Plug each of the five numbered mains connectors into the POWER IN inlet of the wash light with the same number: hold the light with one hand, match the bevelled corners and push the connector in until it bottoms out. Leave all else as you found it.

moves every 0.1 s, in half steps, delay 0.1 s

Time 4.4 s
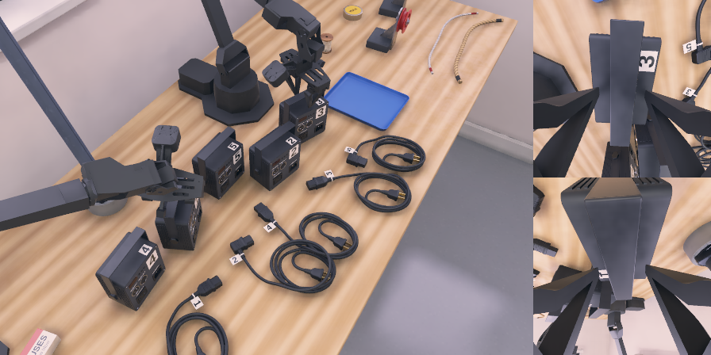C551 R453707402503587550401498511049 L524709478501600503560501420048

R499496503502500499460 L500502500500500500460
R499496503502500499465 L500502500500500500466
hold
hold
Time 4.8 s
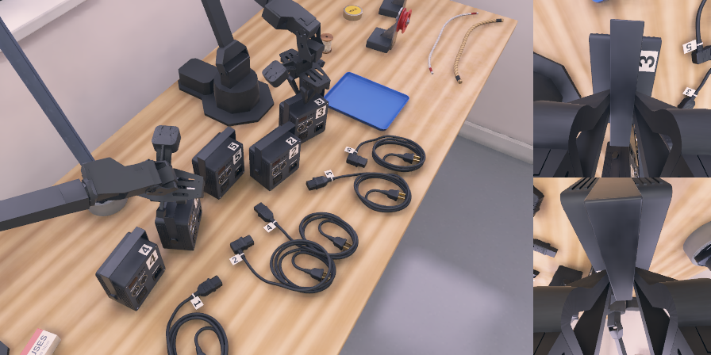C551 R453707402503587550401497511019 L524709478501600503560501420018

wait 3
R493460503506500493500
R484430504508502488500
R469428503
R458434503509500490500
R462446501509498490500
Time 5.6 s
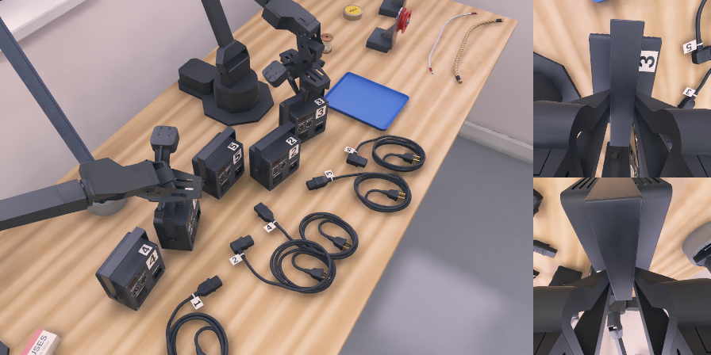C551 R451707401503587549401497512018 L524709478501600503560501420018

R472458500
R484460502507500491500
hold
hold
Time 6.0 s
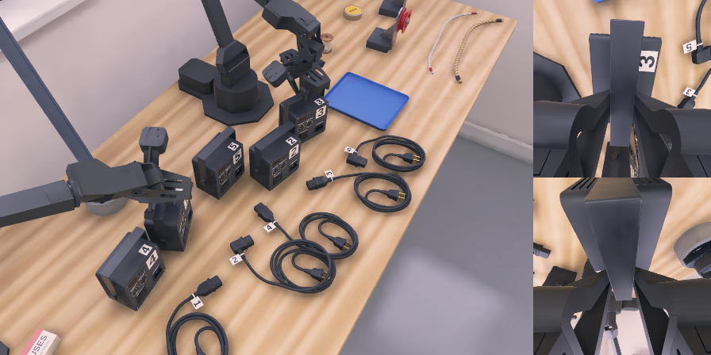C551 R447707401504587550401498511018 L524709478501600503560501420018

hold
R494462502506500493530
hold
hold
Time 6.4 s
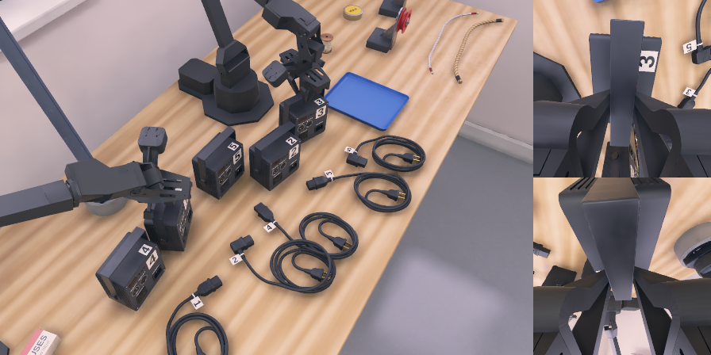C551 R447707401504587550401498511025 L524709478501600503560501420018

hold
hold
hold
hold
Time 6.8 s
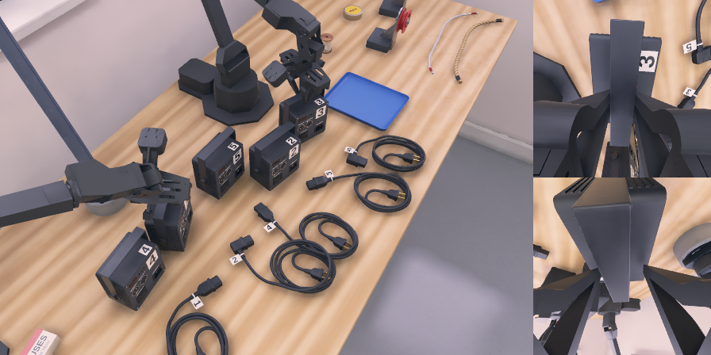C551 R446707401503587550401498511048 L524709478501600503560501420018

hold
R501426491507502491500 L505494496497500499500
R504396482509502490500 L510482492496500495500
R497360480511504489500 L511466489495500493500
R491336486515508488500 L513446489493500492500
R484332502517512487500 L516420485495500493500
